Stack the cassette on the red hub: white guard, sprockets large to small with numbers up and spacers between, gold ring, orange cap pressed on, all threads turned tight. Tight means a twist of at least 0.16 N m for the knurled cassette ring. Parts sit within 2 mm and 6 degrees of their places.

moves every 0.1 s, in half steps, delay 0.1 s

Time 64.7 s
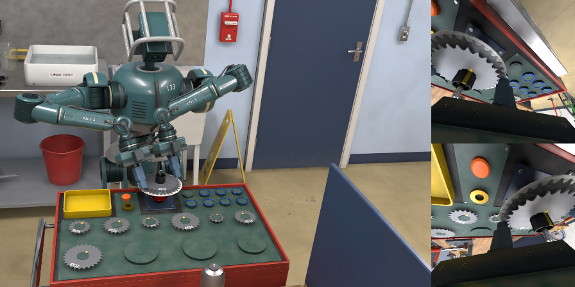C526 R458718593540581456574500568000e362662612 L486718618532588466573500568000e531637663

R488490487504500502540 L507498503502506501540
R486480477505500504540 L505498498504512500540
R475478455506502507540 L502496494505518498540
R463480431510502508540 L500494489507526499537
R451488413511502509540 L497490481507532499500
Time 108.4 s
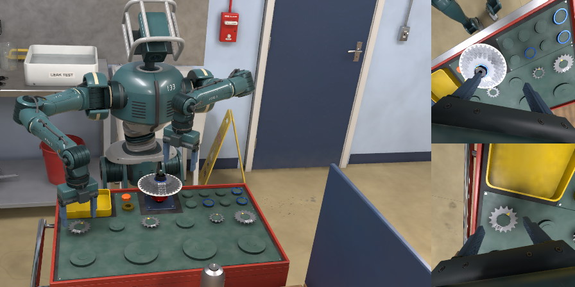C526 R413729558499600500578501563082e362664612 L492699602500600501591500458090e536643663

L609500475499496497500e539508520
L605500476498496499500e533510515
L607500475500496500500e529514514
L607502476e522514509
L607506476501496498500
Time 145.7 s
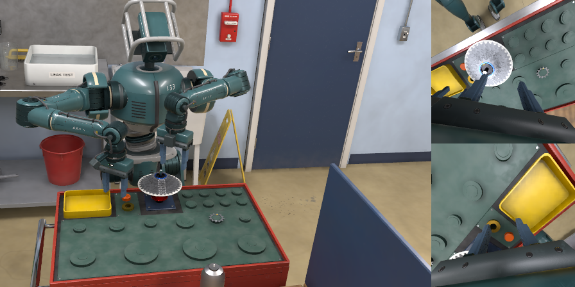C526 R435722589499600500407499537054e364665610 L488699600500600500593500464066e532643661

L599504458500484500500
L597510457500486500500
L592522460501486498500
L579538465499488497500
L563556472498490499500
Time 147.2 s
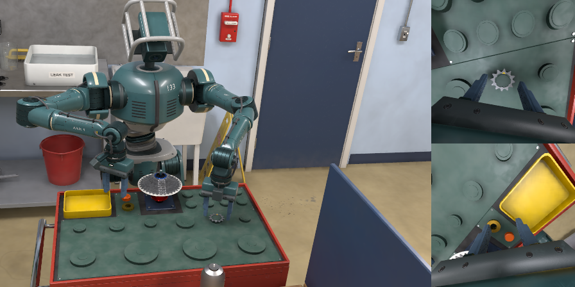C526 R435722589499600500407499537054e364665610 L521735586500600501598500481066e539666657

hold
hold
L499500502
L499502502500500500476
hold
hold
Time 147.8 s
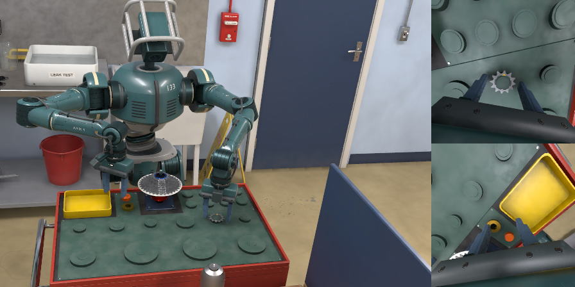C526 R435722589499600500407499537054e364665610 L521736586500600501598500481058e539666657

hold
L498498499
L495484502
L491466505500498500500
L481442510500494500500e500460506
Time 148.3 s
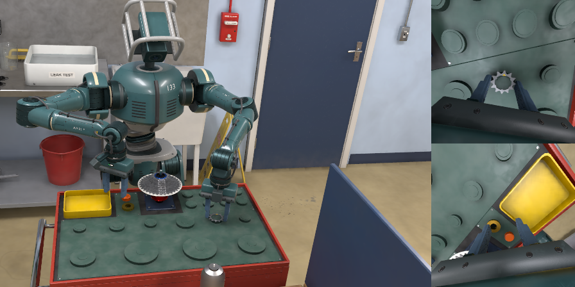C526 R435722589499600500407499537054e364665610 L521734587500600501598500481051e539664658

L469424511500492500500e494448509
L459410516500492500500
L453404520500492500500
L445406525500488500500
L434418529500486500500
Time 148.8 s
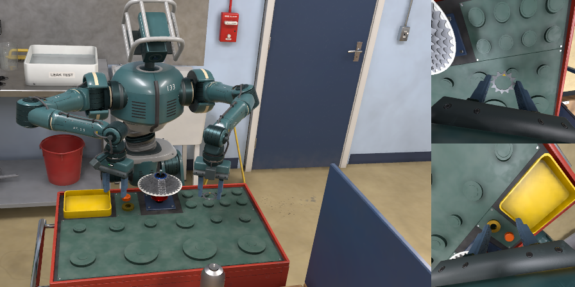C526 R435722589499600500407499537054e364665610 L511712590500600500599500489051e538650660

L419436534502486501500e472452504
L409454538502484501500e467456502
L402476540502482501500e466468499
L401492542500482500500e465476496
L401502542500484500500
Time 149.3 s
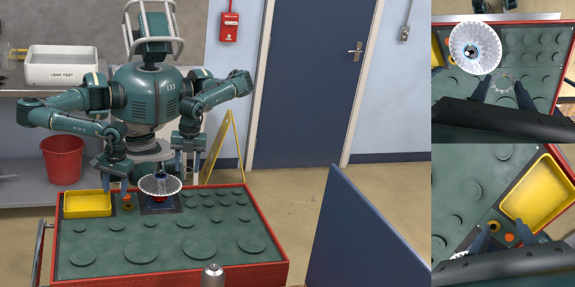C526 R435722589499600500407499537054e364665610 L488699600501600501600499504051e529640661

L409512538500484500500
L437532526501488503500
L471548514
L492550503
L500540500500500500500e498510495
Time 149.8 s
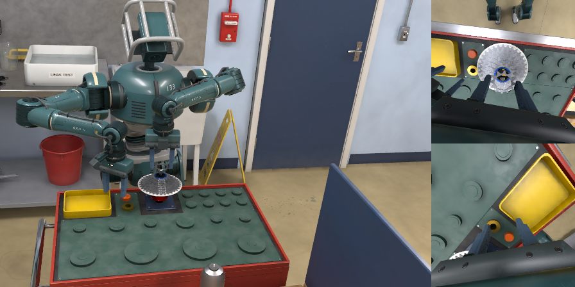C526 R435722589499600500407499537054e364665610 L472706607500600501599500513051e525642658

L500520500e498500499
hold
hold
hold
L500502500
L499504502
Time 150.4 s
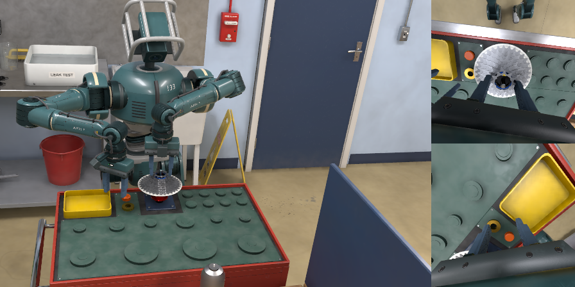C526 R435722589499600500407499537054e364665610 L472710607500600501599500514051e524642658

L499506502
L500506500
L503504499
L504502500
L503502499
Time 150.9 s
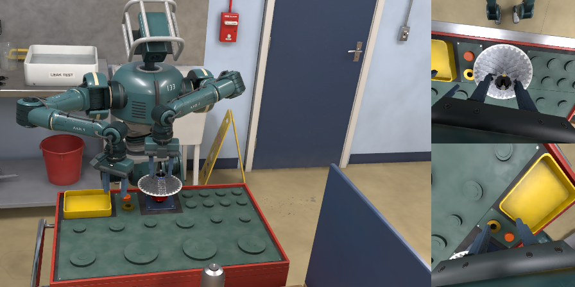C526 R435722589499600500407499537054e364665610 L472711607500600501599500514051e525643658

L499500497
L496500498
L494500500
L497500503
L498500504
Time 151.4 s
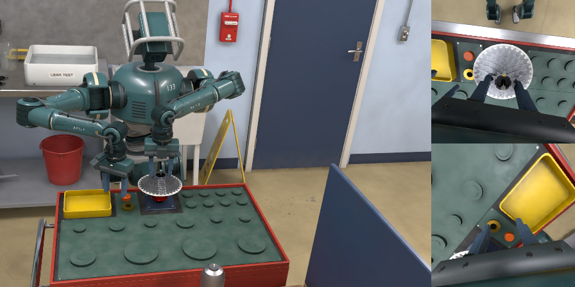C526 R435722589499600500407499537054e364665610 L471712607501600501599499514051e524643657

L500500500
L502500496
hold
L500500500
hold
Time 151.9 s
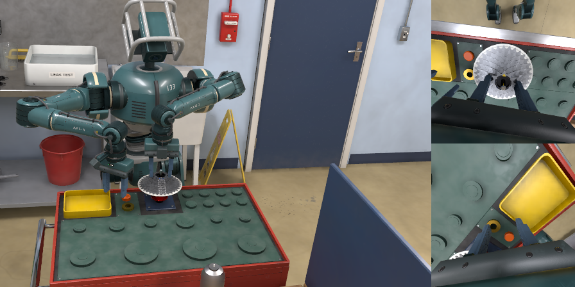C526 R435722589499600500407499537054e364665610 L471712607500600501599500514051e524643657

hold
hold
L500500500500500500510
hold
hold
hold
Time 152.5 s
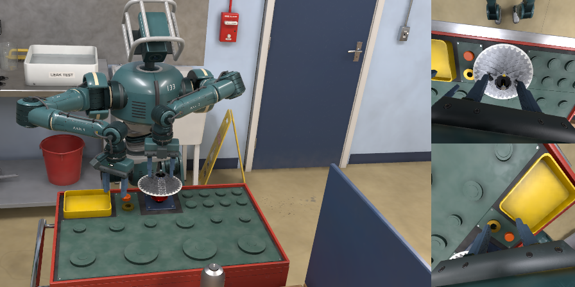C526 R435722589499600500407499537054e364665610 L471712607500600501599500514061e524643657

L502492501498500499500
L502478501
R506500502 L514456503496498498500
R517502505 L532440506492498499500
R533506509 L557434514489496500500e548458546
R547514513 L579446523490496498500e564462556
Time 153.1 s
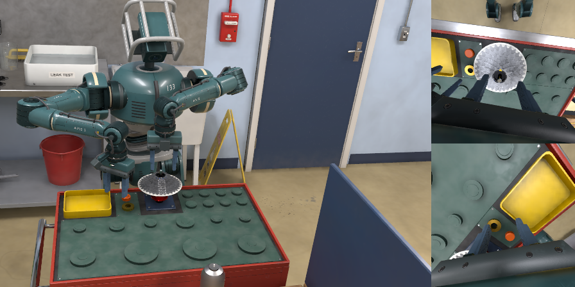C526 R438723589499600500407499537054e367665609 L476702608501600496599500515061e530636663

R543520511 L596460528488496497500e576474563
R526522506 L603476529490498498500e579488565
R510518502 L603486529490498498500e579498567
L605492530493498497500e575504570
R500502500 L606498530493496497500e570510572
